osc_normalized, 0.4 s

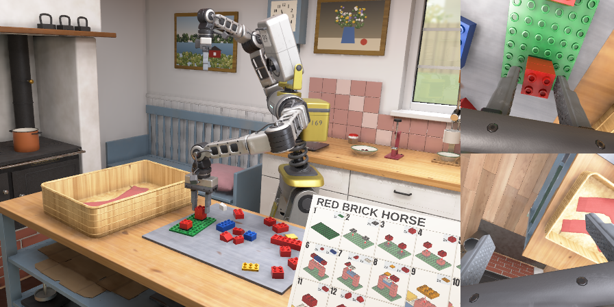R 399 -64 536, 0 0 -100, 0 100 0, 110. L 405 372 58, 0 0 -100, 86 -51 0, 42. Base. Camera 393 1793 618, -6 -97 -24, -100 5 3

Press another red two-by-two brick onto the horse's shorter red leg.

[0.000, 0.000, 0.000, 0.000, 0.000, 0.000, -1.00, 0.000, 0.000, 0.043, 0.000, 0.000, 0.000, -0.17, 0.000, 0.000, 0.000]
